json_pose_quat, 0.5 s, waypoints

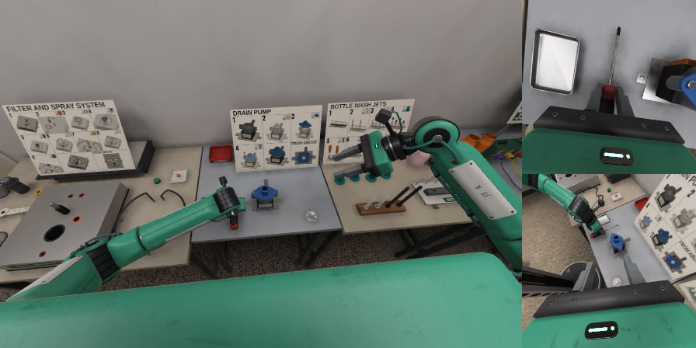R 449 -259 1208, 21 71 -68, 96 -27 1, 55. L 503 74 893, 34 1 -94, 4 -100 0, 26. Base. Head -5 53. Camera 129 -9 1621, 60 -6 -80, -9 -100 0
{"right": {"position": [0.449, -0.259, 1.208], "rotation": [0.239, -0.730, -0.553, -0.323], "gripper": 0.055}, "left": {"position": [0.503, 0.074, 0.893], "rotation": [0.001, -0.985, -0.018, -0.170], "gripper": 0.026}, "base": [0.000, 0.000, 0.000], "head": [-0.094, 0.920]}

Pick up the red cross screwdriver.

{"right": {"rotation": [0.235, -0.735, -0.548, -0.323]}, "left": {"position": [0.498, 0.042, 0.969], "rotation": [-0.034, -0.985, -0.100, -0.139], "gripper": 0.000}, "head": [-0.097, 0.918]}
